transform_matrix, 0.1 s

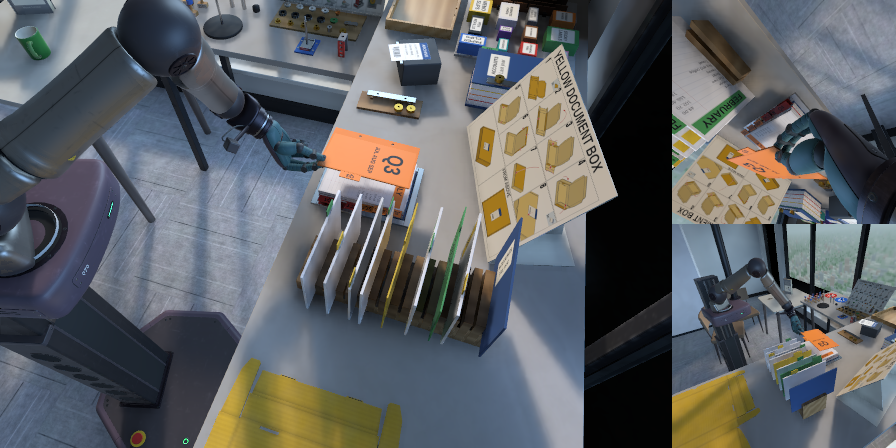R 507 320 130, 99 -10 -9, -10 -7 -99, 0, tips 15 41 124, 24 51 125, 7 53 125, -9 41 57, -20 38 54. Base. Camera 589 -329 882, -4 54 -84, 100 5 -2
matrix: -0.097 -0.097 0.991 0.507 -0.992 -0.072 -0.104 0.320 0.081 -0.993 -0.089 0.130; gripper: 0.000; thumb: 0.015 0.041 0.124; index: 0.024 0.051 0.125; middle: 0.007 0.053 0.125; ring: -0.009 0.041 0.057; little: -0.020 0.038 0.054
base: 0.000 0.000 0.000

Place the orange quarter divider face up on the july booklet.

matrix: -0.097 -0.090 0.991 0.507 -0.992 -0.073 -0.104 0.321 0.082 -0.993 -0.082 0.122; thumb: 0.021 0.077 0.103; index: 0.019 0.033 0.115; middle: 0.004 0.033 0.114; ring: -0.010 0.041 0.057; little: -0.020 0.038 0.055
